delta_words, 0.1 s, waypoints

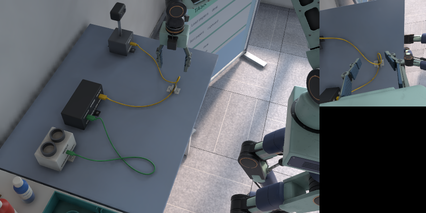R 55 996 964, 1 100 3, 98 0 -22, 86. Base. Camera 1077, 0 79 61, 100 0 0

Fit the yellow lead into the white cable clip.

R left 20 up 22 near 2 cw 4 open 14 B500500500
